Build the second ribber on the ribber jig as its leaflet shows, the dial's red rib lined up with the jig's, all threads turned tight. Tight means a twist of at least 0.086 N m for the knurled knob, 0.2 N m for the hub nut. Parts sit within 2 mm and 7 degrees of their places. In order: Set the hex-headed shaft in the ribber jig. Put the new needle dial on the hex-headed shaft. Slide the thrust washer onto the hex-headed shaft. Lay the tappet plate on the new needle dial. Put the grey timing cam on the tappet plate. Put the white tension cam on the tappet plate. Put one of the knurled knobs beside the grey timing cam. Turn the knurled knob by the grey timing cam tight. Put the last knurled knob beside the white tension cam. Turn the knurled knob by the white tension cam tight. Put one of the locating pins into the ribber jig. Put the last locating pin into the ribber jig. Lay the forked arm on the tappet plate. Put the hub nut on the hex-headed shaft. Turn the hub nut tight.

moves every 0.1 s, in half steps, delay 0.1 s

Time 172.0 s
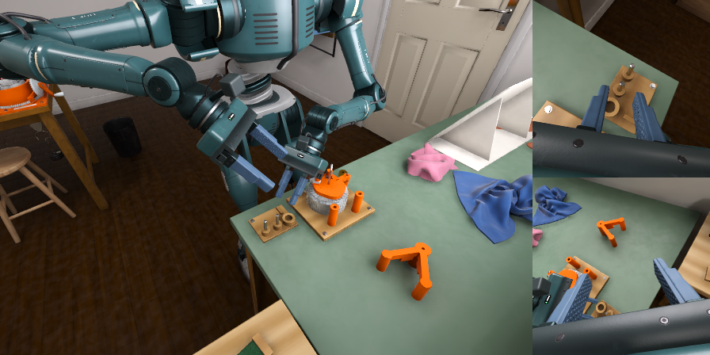C541 R502572335573564477470500405080e391529370 L509622365458574448423500564031e579594450

L491516492500498500500
L482528485501498502487
L480532481501498502500
L486530483502498499500
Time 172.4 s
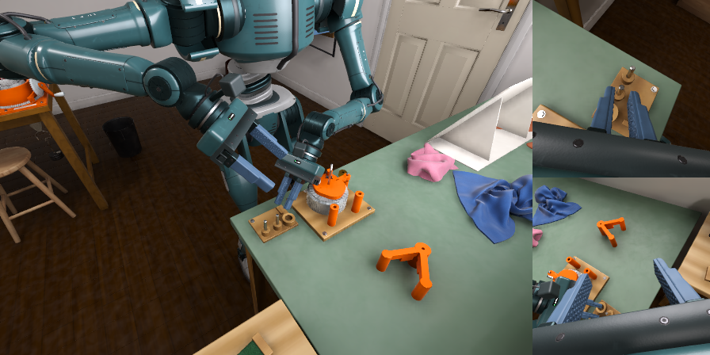C541 R502572335573564477470500405080e391529370 L507626363458574448422500563018e577595449

L488526486
L489522488
L489520488
L491518489
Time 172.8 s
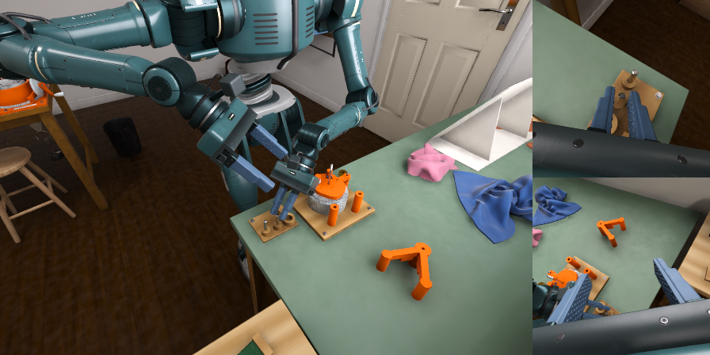C541 R502572335573564477470500405080e391529370 L504632360458575448422500562018e573595447

L496510493
hold
hold
L500500500500500500482
hold
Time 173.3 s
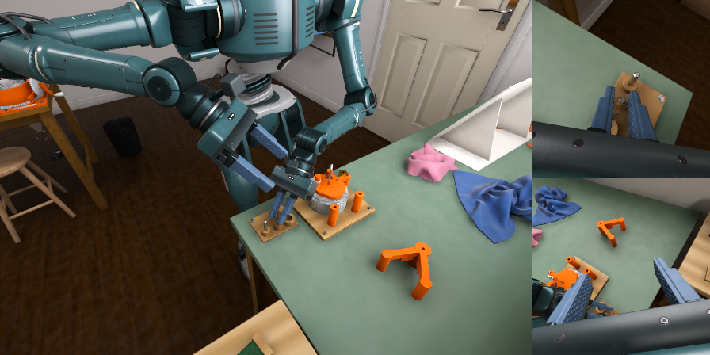C541 R502572335573564477470500405080e391529370 L503634358458575448422500562018e571595446

hold
hold
hold
hold
L501482502
